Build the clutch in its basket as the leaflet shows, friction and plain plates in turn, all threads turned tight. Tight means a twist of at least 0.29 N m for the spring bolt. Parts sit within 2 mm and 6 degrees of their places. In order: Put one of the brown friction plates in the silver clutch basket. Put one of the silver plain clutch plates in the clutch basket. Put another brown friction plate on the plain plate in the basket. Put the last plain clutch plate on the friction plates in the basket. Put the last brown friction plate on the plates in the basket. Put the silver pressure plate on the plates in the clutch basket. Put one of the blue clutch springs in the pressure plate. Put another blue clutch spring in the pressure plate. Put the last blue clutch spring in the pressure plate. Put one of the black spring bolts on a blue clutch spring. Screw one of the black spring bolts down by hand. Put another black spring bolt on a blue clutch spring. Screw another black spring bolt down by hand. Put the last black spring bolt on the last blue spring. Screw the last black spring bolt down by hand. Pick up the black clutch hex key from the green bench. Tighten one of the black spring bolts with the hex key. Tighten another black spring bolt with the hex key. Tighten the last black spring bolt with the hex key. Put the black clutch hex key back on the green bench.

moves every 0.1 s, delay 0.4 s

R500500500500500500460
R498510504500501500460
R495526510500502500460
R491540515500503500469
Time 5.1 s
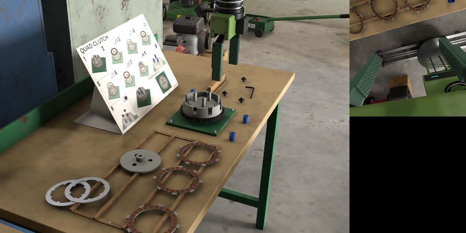C528 R533611519500600500544500590104e632488515

R490547518500503500500
R490551520500503500500
R490552521500504500500
R490551520500504500500
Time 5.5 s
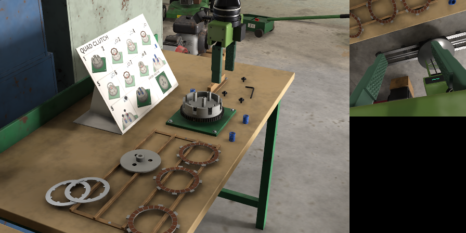C528 R531618522500600500545500589070e628489516

R490551520500504501500
R489551520501504501500
R490550520501503500500
R491546517500503500500
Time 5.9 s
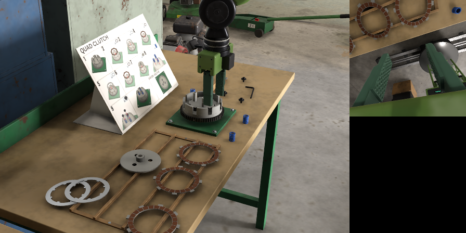C528 R527642532501600500551500586060e607497522

R492539516500503501500
R495528512500502501500
R496519507
R498510504
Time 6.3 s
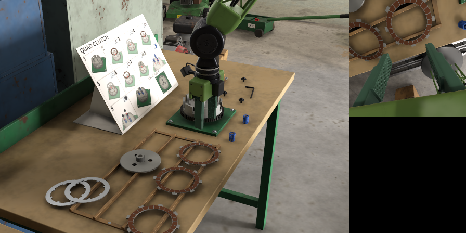C528 R523662539501600500554500584060e593505527

hold
hold
R500500500500501500500
hold
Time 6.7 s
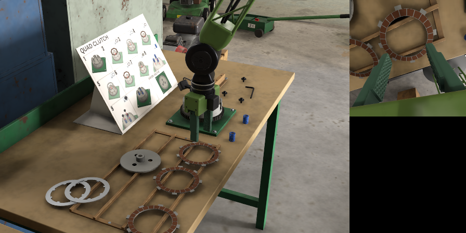C528 R521673544500600500556500583060e582512532

hold
R500507499
R498519499
R497527500
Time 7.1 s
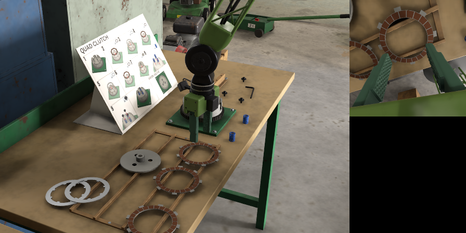C528 R520673544500600500557500582060e582513532

R498528500
R499523500
R499517499
R500510500
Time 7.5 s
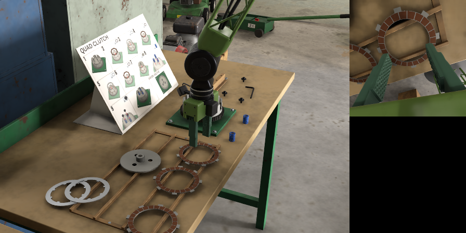C528 R520680544500600500557500582060e576516533

R500504500500500500514
hold
hold
R500500500
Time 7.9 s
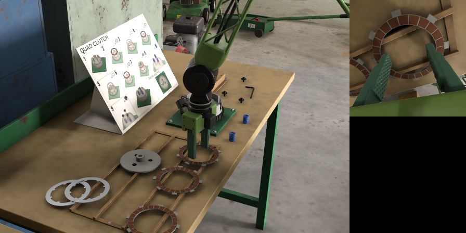C528 R520687543500600500557500582060e571521534

hold
hold
R500487500
R500474502500499500500
R502465511500498500500
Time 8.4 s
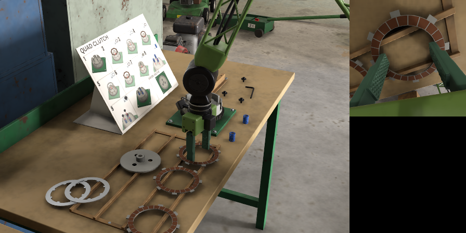C528 R519688544500600500557500582071e570521534

R502465523500497500500
R503467535500497500500
R503471541500497500500
R503478545500497500500
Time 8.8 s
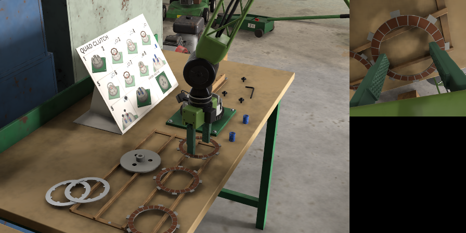C528 R520679545500600500556500583071e577516534

R503480547501496500500
R504487549501496500500
R504494550500497500500
R504498551500497500500
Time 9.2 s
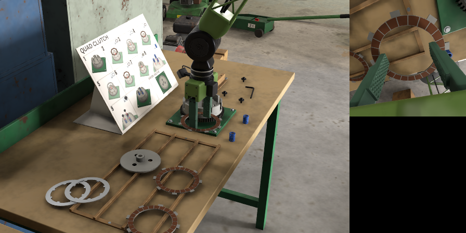C528 R521667559500600499552501585071e586511539

R503500551500497500500
R503502546501497500500
R503502540501498500500
R502500530501498500500
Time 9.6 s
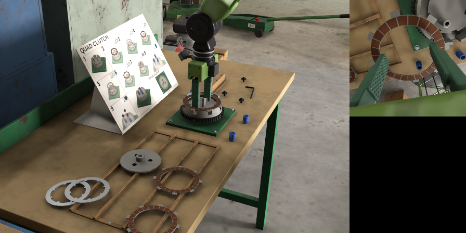C528 R523662583500600500547501588071e591511553

R502500522
R501501511
hold
R500500500
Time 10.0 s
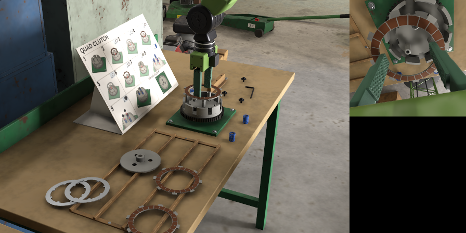C528 R525663600500600500544500590071e592513563

hold
hold
hold
R500510500
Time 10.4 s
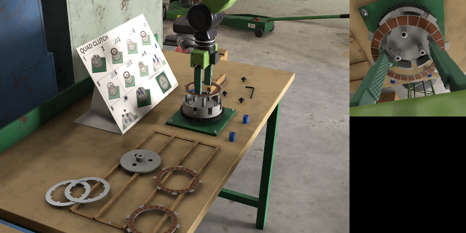C528 R525663603500600500544500590071e592514564

R499519500
R499521500
R500515500
R500512500
R499511500
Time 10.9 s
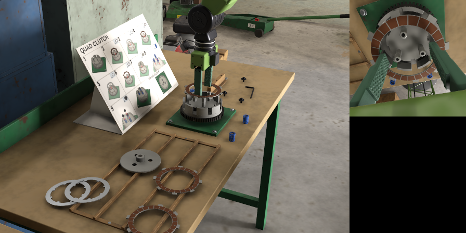C528 R525667603500600500544500590071e590516566

R500509500
R500507500
R500505500
hold
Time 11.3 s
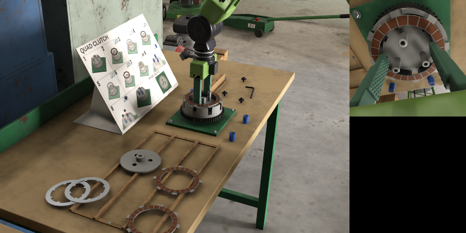C528 R525673603500600500544500590071e587518567

hold
hold
R500500500500500500494
hold
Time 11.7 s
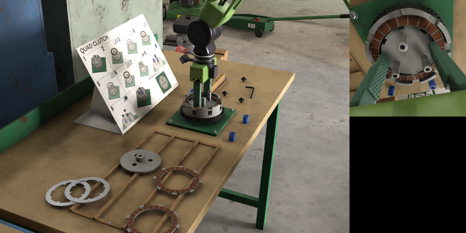C528 R525675603500600500544500590071e585520568

hold
hold
R500494500
R500483500
R500472500
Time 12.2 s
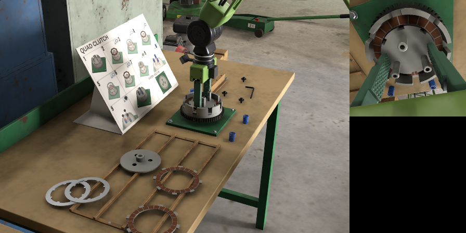C528 R525675603500600500544500590065e585520568

R500463500
R500460500500500500495
R500461500
R500468500
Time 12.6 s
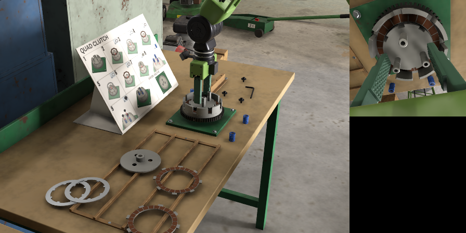C528 R525669603500600500544500590065e589516566

R500475500
R500484500
hold
hold
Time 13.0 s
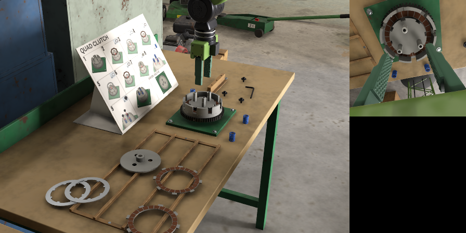C528 R525654603499600501544500590060e596511562

hold
hold
hold
B500503499
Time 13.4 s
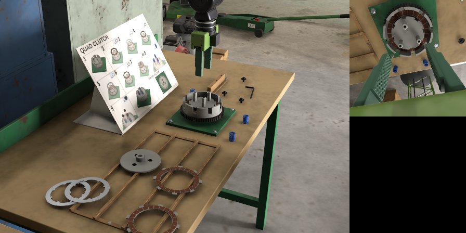C528 R525648603500600500544500590060e599508560

B500509496
B500516493
B500522491
B500529488
B499535485
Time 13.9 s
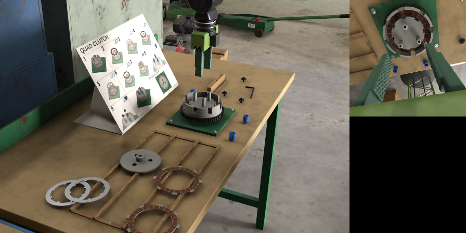C528 R524649603500600500544500590060e599508559

B498540483
R500499500 B498545481
B498551479
B496555477
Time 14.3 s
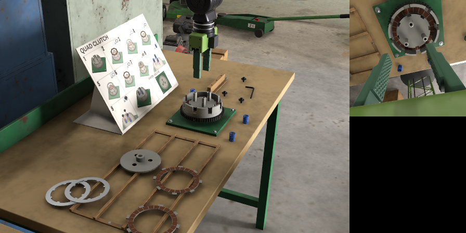C528 R523649598500600500547500588060e596508552

B495559475
B494563473
B492566472
B490568472
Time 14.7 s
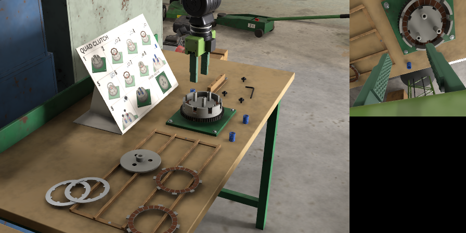C528 R520648590500600500552500586060e592508542

R500500500 B488569471
B487570470
B485571470
B483570470
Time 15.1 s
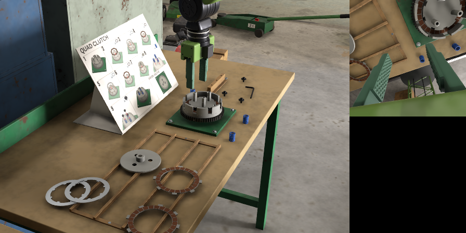C528 R518648576500600500559500580060e583508520

B482569470
B481567471
B480565472
B480562473
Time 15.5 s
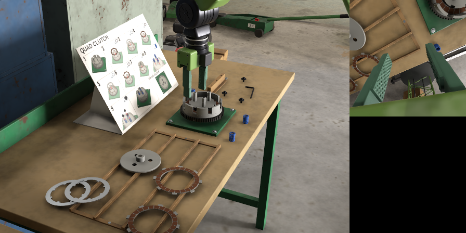C528 R516648561500600500566500575060e577508499

B480558474
B480554476
B480550478
B481545480
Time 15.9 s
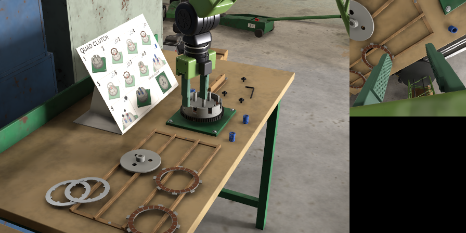C528 R516648545500600501572500569060e571508478

B482540481
B484535483
B487529486
B489523489
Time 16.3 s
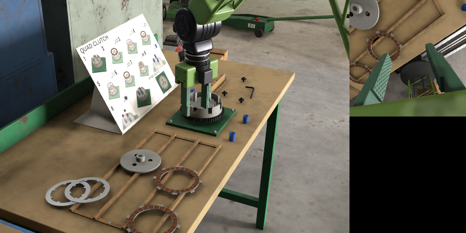C528 R516648532500600501577500564060e566508462

B491517492
B494512495
B497506497
hold
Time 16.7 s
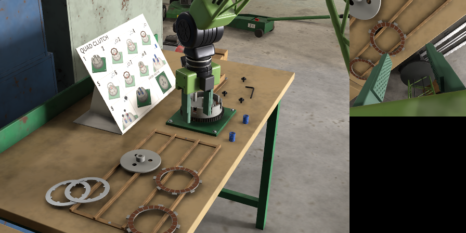C528 R517648525500600501579500561060e564508453

hold
hold
hold
R498501499
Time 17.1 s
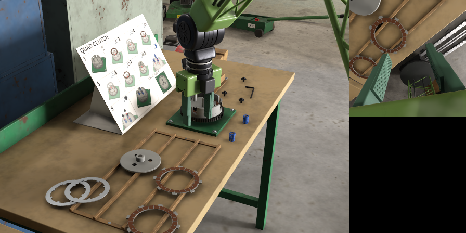C528 R517648522500600501580500560060e563508449

R486506495
R472512490
R462516487
R458518485
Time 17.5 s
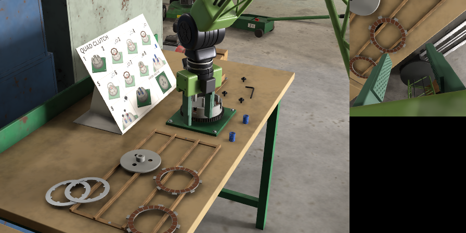C528 R517648522500600501580500560060e563508449

R456519484500499500500
R455519484
R456519484
R455519484
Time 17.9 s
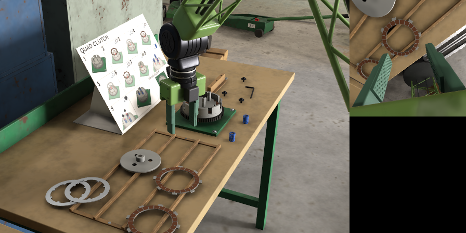C528 R505654518500600501580500560060e556511450

R455519484
R455518484
R456519484
R456519484500499501500
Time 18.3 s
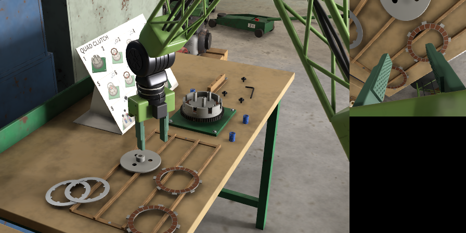C528 R483663511500600501580499560060e539519450

R458519485
R460517486
R468513488
R475510491
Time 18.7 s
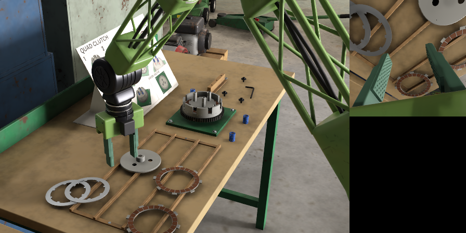C528 R464671504500600501579499561060e525527449

R483507494
R488505496
R494503498
hold
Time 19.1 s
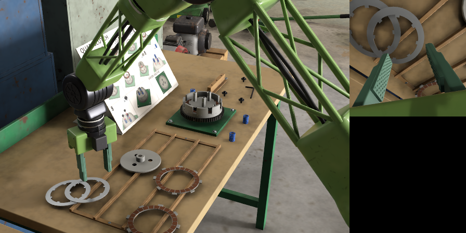C528 R450677499500600501579500561060e515533447

hold
hold
R498510502497499497500
R496521504495499495500
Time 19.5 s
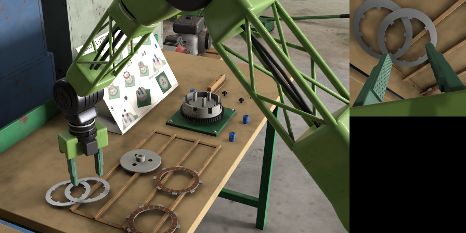C528 R446679498500600501579500561060e513535447

R497524504496500497500
R500516501498500499500
R501507500
R499505500500500500513
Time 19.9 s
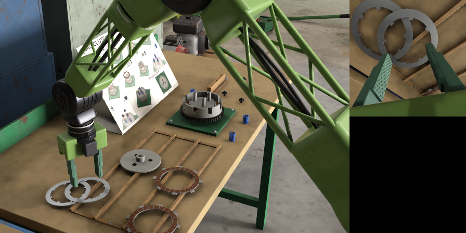C528 R445683499503600497579499562060e510540450

hold
hold
hold
hold
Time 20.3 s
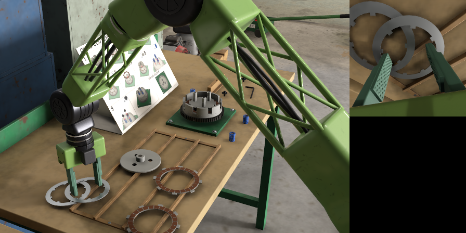C528 R445688499504600495579500562060e508543452

hold
R501486500500501500500
R502472503500503500500
R511467515501505500500
R521475529501507500500
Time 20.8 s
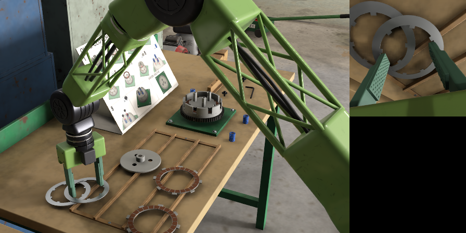C528 R445687499504600495579500562069e508543452

R530483539501508500500
R532488543501508500500
R532491544501508500500
R533492545501508500500
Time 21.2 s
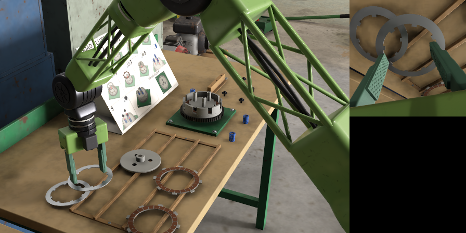C528 R450676505503600496583499556073e515537452

R533492545501508500500
R533492545501509500500
R533492544501509500500
R533491544501508500500
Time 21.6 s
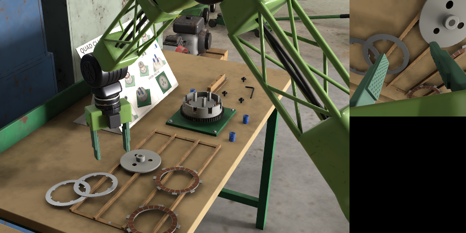C528 R462672521503600497588499547073e522536459

R533492544501508500500
R533492544501508500500
R533492545501508500500
R532492545501508500500
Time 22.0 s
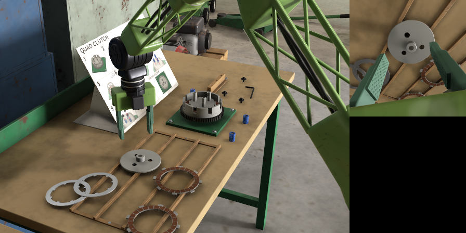C528 R478668543502600497594499534073e535536471

R533493545501508501500
R533493544501508501500
R533495545501509500500
R533497545501509500500
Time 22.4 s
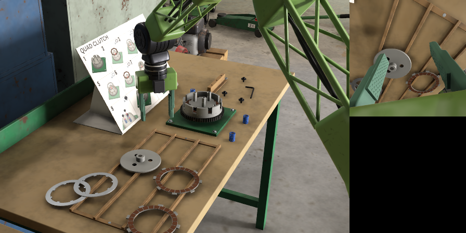C528 R493664562502600498597499522073e544539480

R533500545501508500500
R533502544501508500500
R530502541501507500500
R528502537501507500500
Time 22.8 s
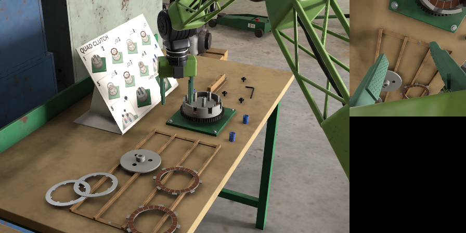C528 R505662578501600499599499511073e551542488

R521501528501505501500
R514501520501504501500
R507500510501502500500
hold
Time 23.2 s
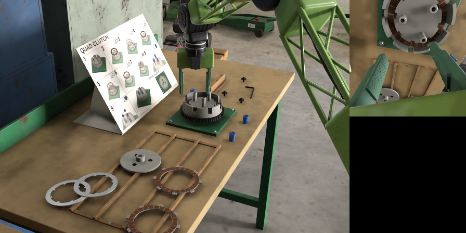C528 R521662598500600500600500499073e560552500

R500500500
hold
hold
hold
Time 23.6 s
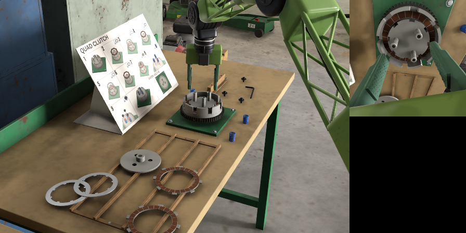C528 R525663603500600500600500495073e562555503

R490499487500503500487
R480499474500507500500
R472498462500510500500
R469499458500511500500
R466501455500512500500
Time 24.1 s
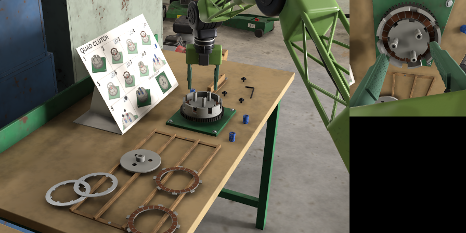C528 R523663602500600500600500493072e562554502

R465502454500512500500
R466506455499512500500
R466507455499512500500
R466509455500512500500
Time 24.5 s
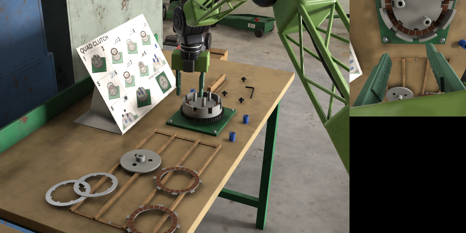C528 R510662584500600501597500478060e554545492

R466509455500512500500
R467509455499512500500
R467510455499512500500
R466509455500511501500
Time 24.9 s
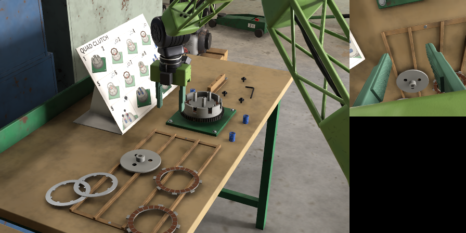C528 R495666565500600501592500460060e545539482

R466508455500511501500
R466509455500512500500
R466510455500512500500
R466510455499512500500
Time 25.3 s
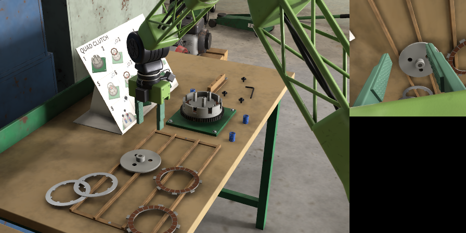C528 R482669549500600501584500446060e538537475

R467509455499512500500
R467509457500512500500
R469508459500511500500
R474508466500509501500
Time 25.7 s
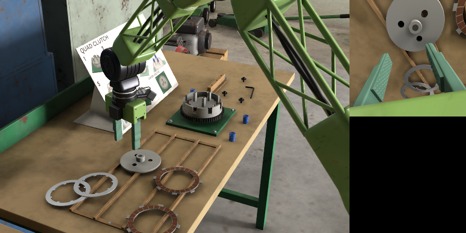C528 R467673529500600501574501433060e529536465

R480506473500507501500
R486503481499505500500
R491502487499503500500
R496501494
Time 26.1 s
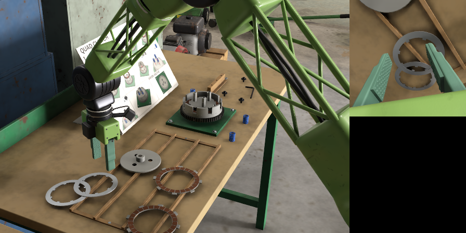C528 R453677512500600501561500421060e519536455

R498500498
hold
hold
R505511501497500497500
